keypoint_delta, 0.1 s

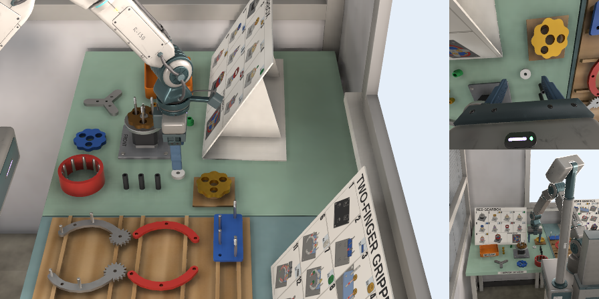R -104 1045 1243, 2 100 0, 0 0 -100, 73. Base. Camera 1104, 0 64 77, 100 0 0

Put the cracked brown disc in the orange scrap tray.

R491452512499500522499501480 B500500500
